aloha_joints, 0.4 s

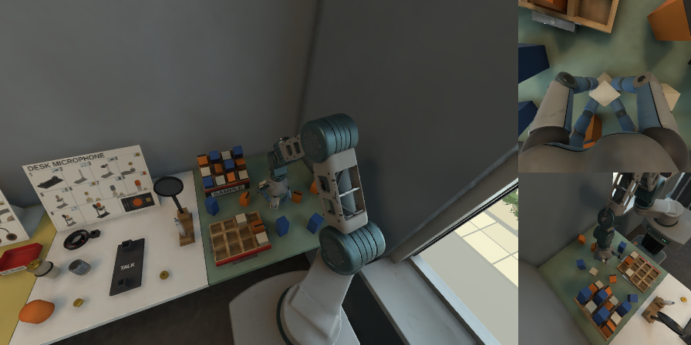R joints 54 -63 31 114 0 34 37, 512 -77 47, 0 0 -100, 89 -46 0, 37, tips 0 -28 158, 29 0 157, 0 29 158, -29 0 157. Torso joints 586. Base. Camera 18 141 780, 67 -19 -72, -27 -96 0
[0.940, -1.102, 0.544, 1.996, 0.001, 0.601, 0.637, 0.23, 0.000, -0.028, 0.158, 0.029, 0.000, 0.157, 0.000, 0.029, 0.158, -0.029, 0.000, 0.157, 0.586, 0.000, 0.000, 0.000]

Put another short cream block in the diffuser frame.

[0.940, -1.101, 0.554, 1.997, 0.001, 0.588, 0.637, 0.13, 0.000, -0.022, 0.154, 0.018, 0.000, 0.153, 0.000, 0.017, 0.153, -0.018, 0.000, 0.153, 0.586, 0.000, 0.000, 0.000]
